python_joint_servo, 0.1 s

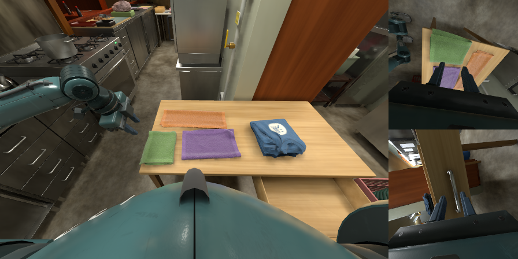R joints -10 62 -113 78 -66 -108 81, 42 -503 729, 91 -29 -31, -32 0 -95, 34. L joints 76 63 -74 123 79 -80 -30, 429 218 1002, 26 -18 -95, 97 5 25, 40. Torso joints 424. Base. Head 0 49. Camera 107 0 1349, 66 0 -75, 0 -100 0
right.servo_j([-0.174, 1.087, -1.980, 1.365, -1.145, -1.879, 1.411])
right.gripper.move(0.034)
left.servo_j([1.323, 1.108, -1.284, 2.147, 1.383, -1.396, -0.520])
left.gripper.move(0.040)
torso.move(0.424)
base.move(0.000, 0.000, 0.000)
head.move(0.001, 0.851)

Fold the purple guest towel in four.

right.servo_j([-0.206, 1.161, -1.940, 1.461, -1.199, -1.888, 1.377])
left.servo_j([1.324, 1.108, -1.283, 2.147, 1.385, -1.397, -0.521])
head.move(0.002, 0.851)
